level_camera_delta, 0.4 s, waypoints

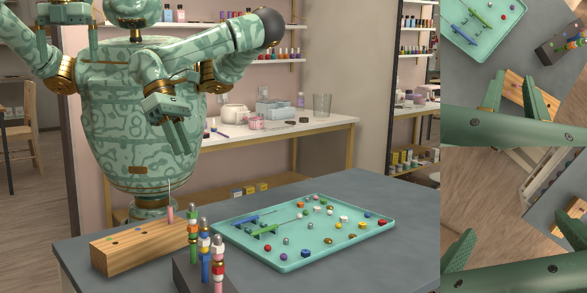R -355 21 1013, 0 100 0, 100 0 -9, 110. L -82 212 874, 37 83 -42, -47 -22 -85, 26. Base. Camera 410, 0 23 97, 100 1 0

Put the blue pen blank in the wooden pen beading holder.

R500500500 L548502516506471543495 B500500500
